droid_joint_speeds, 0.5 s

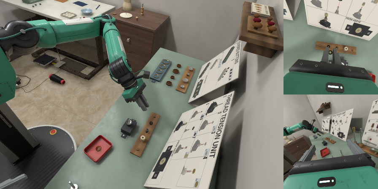R joints 43 47 -52 117 -74 24 -32, 551 -38 207, 30 95 -7, 94 -30 -17, 110. L joints 43 81 -49 123 -129 66 57, 560 450 129, 60 12 -79, 19 -98 0, 14. Torso joints 537. Camera 795 40 695, -37 59 -72, 79 60 8

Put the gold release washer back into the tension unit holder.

[0.00, 0.00, 0.00, 0.00, 0.00, 0.00, 0.00, 0.00, -0.10, -0.06, -0.04, 0.24, -0.13, -0.04, 0.00, 1.00, 0.000]
